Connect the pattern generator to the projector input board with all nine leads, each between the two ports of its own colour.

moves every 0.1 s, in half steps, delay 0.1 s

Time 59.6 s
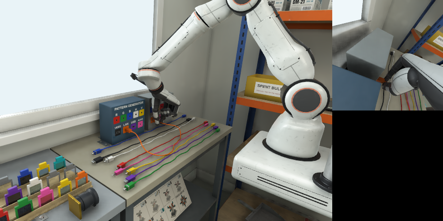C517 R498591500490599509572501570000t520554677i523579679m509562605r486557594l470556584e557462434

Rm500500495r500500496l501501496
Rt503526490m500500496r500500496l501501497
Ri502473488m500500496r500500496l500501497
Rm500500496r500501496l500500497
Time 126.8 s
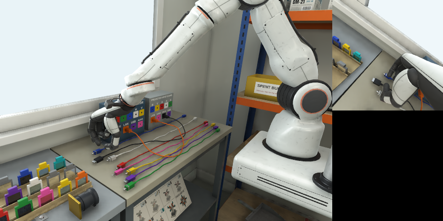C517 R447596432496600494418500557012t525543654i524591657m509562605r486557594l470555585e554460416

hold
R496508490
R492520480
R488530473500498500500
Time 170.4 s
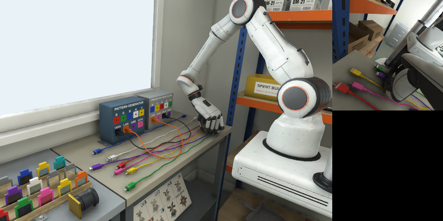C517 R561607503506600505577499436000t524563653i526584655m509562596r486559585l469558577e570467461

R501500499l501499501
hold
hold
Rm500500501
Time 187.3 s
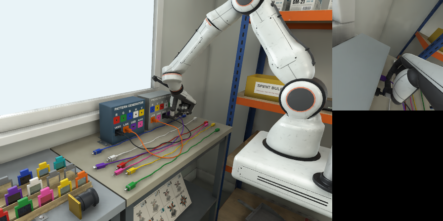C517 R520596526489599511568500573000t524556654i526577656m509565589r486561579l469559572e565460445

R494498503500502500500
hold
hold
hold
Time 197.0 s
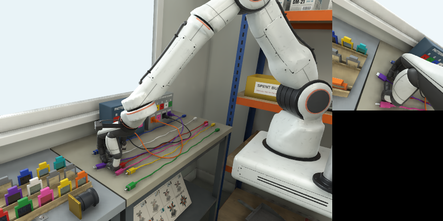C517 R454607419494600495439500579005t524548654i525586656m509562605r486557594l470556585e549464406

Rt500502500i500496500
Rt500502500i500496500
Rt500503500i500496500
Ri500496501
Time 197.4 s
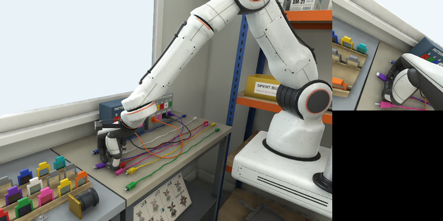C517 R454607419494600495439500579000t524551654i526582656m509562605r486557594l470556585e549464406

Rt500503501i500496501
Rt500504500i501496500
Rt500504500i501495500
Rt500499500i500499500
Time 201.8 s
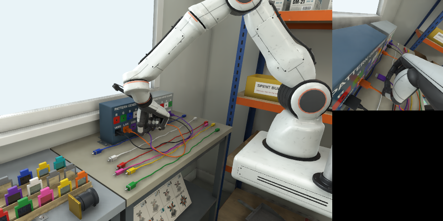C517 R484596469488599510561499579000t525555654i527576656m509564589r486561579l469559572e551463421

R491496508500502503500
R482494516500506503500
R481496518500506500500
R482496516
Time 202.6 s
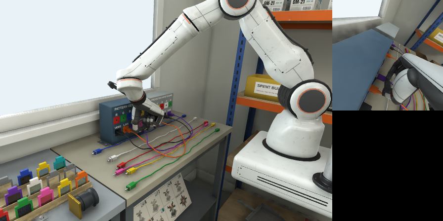C517 R478596473488599510564500577000t525555654i527576656m509564589r486561579l469559572e547466423

hold
Rt501503499i501497499m500500501r500500501l500500501
R499496501m500499503r500499502l501499503
Rm500499504r500498503
hold
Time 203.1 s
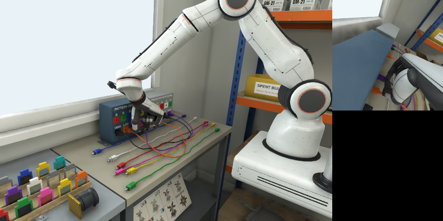C517 R478596473488599511564500577000t524555654i527576656m509563591r486560581l469558574e547467423

Rm500500503r500499502l501499502
R499498501500502500500
R497498503500504500500
R494498505500504500500
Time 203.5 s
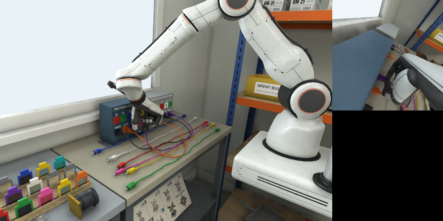C517 R478596473488599511564500577000t524555654i527576656m509563594r486559584l470557576e547467423

hold
hold
hold
R496498504500502500500m500499502r500500502l501500502
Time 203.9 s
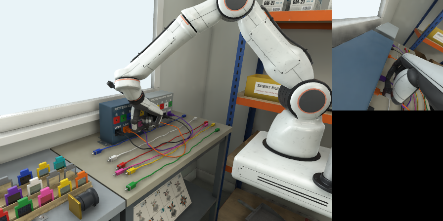C517 R478596474488599511566499575000t523555654i527576657m509563595r486559584l470557576e546468423

R494498505500504500500m500499503
R493498507500504500500r500499503l500500502
Rm500500502l500500502
R493496507499502501500
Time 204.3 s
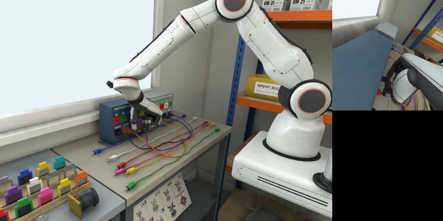C517 R477596474489599511568499574000t523555654i527576657m509562597r486559587l469557578e545468424

hold
hold
hold
R493498504500502500500t502504499i500495498m500500499r500500499l501500499
R491498505500504500500
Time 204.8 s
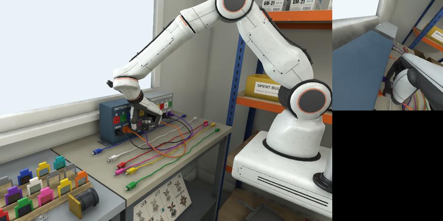C517 R477596474488599511568500573000t523555654i527576657m509562598r486558587l469557579e545468424

R490498507500506500500t503505498i501494497m500500498r500501498l501500498
R490498507t503506497i501493496
R490498507t504507497i502492496m500501498r499501498l500501498
hold
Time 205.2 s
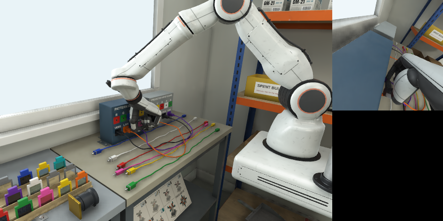C517 R477596474489599512571500570000t522556654i526576657m509562596r486559586l470557577e544470424

Rt504508497i502491496m500501497r499501498l500501498
hold
R490498507500500500500t504509496i502490495m500500497r500501498
R488496508500504500500t504510495i502489494r500501498l501500499
R487496509500506500500
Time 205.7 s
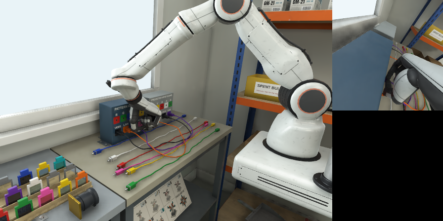C517 R477596474489599512572500570000t522557654i527577657m510563592r486560583l469558575e544470424

R484496509t504510495i501487493m500500498r500501498l500501498
R484496509501502501500
hold
R486498508500500500500t506511494m500501499r500501498l500500499
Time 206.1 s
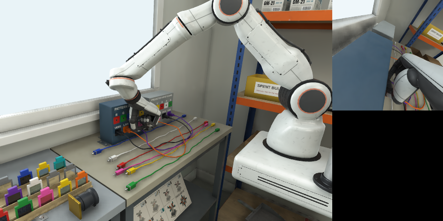C517 R477596475489599512574500567000t520557654i526577657m510563590r486561581l469559573e543471425

hold
hold
R485496511500504500500
R484496512500508500500
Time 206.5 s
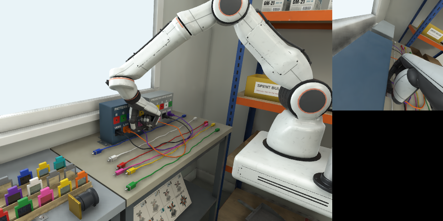C517 R477596475490599512574500567000t520557654i526577657m510564590r486561579l468559572e543471425

R481496512500508500500
R481496512500506500500
R487498512
hold
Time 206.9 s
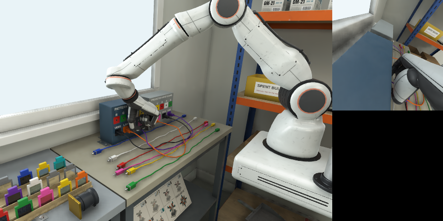C517 R476596475490599512578500563000t520557654i526577657m510564590r486561579l468559572e541473425

hold
R494498505t505509495i502489494m500500501r500500501l501500501
R500500503t505502498i501496497m499501504r500499502l501499502
R501500501t504495500i499505499m500496510r500498507l501498506
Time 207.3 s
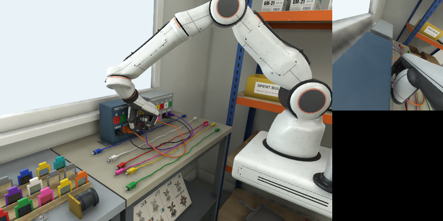C517 R476596475490599513578500563000t520557654i526576657m510564590r486561580l469559573e542472425

R501496501t504492500i499508500m500495511r500497508l501498507
R501486499t505492501i499509501m500499511l501498505
R509476495t505493501i500504500m499501506r500500503l500500502
R520464489t504495501i500501500r500500503l500500502
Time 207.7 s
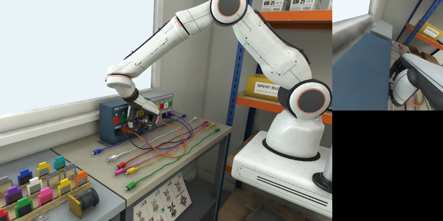C517 R476594475490599513578500563002t523550654i525585657m509561603r486558588l469556580e542471425

R533456486i500499500m500501502l500500502
R553458481499500499500t499501500r500500503l501500502
R569466477r500500503l501500502
R569474477499500499500t499503500r500499502l501500502
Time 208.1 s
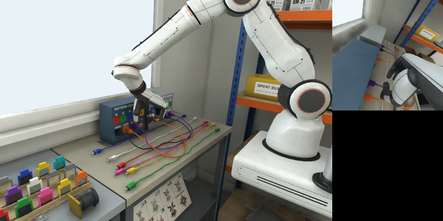C517 R485585471490599512578500563005t525547655i526585657m509562605r486558591l469556582e550464423

R559478481r500499502
R543484487l500499501
R529490492500498497500l500499501
R516494496
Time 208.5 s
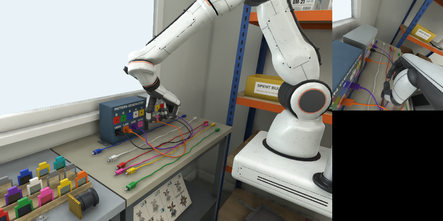C517 R496581467490599512577500564003t525549655i526585657m509562606r486557594l469556584e562456420

R507498499499500499500
hold
hold
hold
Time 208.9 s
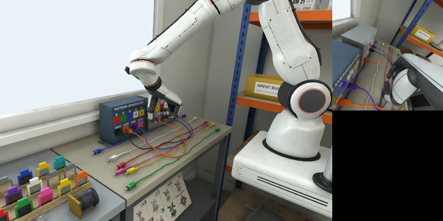C517 R497581467491599511577500564003t525549655i526585657m509562606r486557594l469555584e562455420

Rt499495506i498506508
Rt499478518i496526520
Rt499454522i495549520
Rt499447514i498549510
Rt498458502
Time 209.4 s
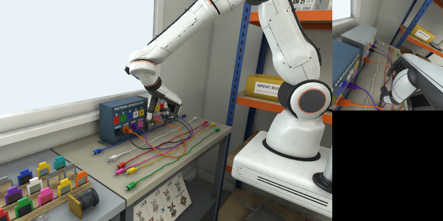C517 R497581467491599511577500564039t524527673i521613677m509562606r486557594l469555584e562455420

Ri501516497
hold
hold
hold
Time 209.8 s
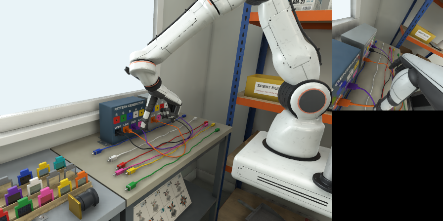C517 R497581467491599511577500564098t522485675i521647676m509562606r486557594l469555584e562455420

R511498509500506500500t499507502i500493502
R522498518500512500500t499513502i500487502
R533498529500520500500t500517501i500483501
R543498537500528500500t500512500i500488500
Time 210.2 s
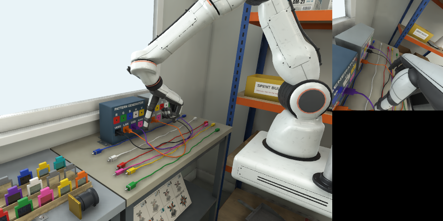C517 R500581470492599512581500559084t521494677i521637678m509562606r486557594l469555584e562455421

R551500546500532500500t500509500i500490500
R556500549500536500500t500510500i500488500
R559500552500538500500t500512500i500488500
R555502550500538500500t500510500i500489500
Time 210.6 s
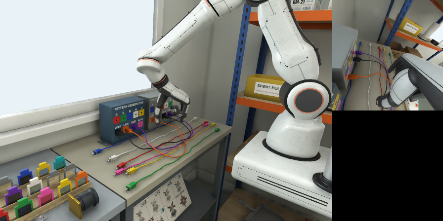C517 R511581480495599513593500536062t521509677i521621678m509562606r486557594l469555584e563455426

R554502549499538499500t500510500i500488500
R554502549500536497500t500509500i500488500
R554502549501538499500t500509500i500488500
R554504549501538499500t500509500i500488500
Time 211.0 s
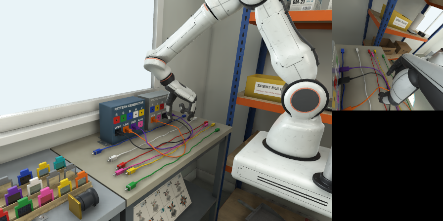C517 R523582491499599514600500508042t521521677i521607678m509562606r486557594l469555584e564457433

R552504547500536500500t500510500i500488500
R554504546500536500500t500510500i500487500
R555506550501538499500t500511500i501487500
R558510553501538499500t500512500i501487500
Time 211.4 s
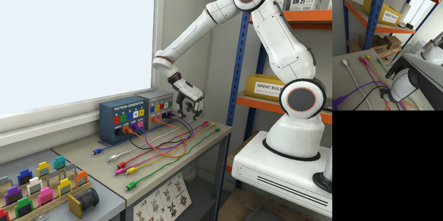C517 R536583503504599514597500475020t521534677i522589678m509562606r486557594l469555584e566460444

R562514557500536500500t500512500i501494500
R565516557500536500500t500512500i500496500
R563520556501532499500t500501499i500496499
R556520549501526499500t500506497i501490497m500500498r500500498l501500498
